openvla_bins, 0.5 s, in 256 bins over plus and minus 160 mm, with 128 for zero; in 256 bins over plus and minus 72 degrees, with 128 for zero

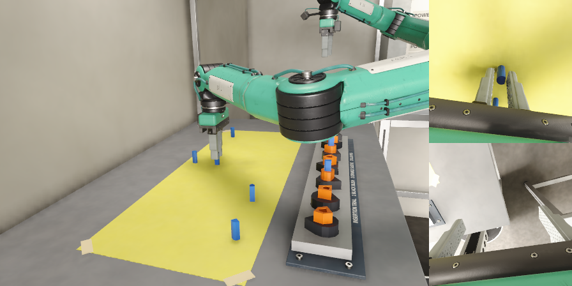R 432 -346 1252, 6 95 29, 43 -29 86, 110. L 6 29 908, 6 95 29, -35 29 -89, 20. Base. Camera 326, -5 -95 -29

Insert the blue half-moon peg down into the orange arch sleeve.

128 128 128 128 128 128 255 133 122 123 128 124 126 0 128 128 128
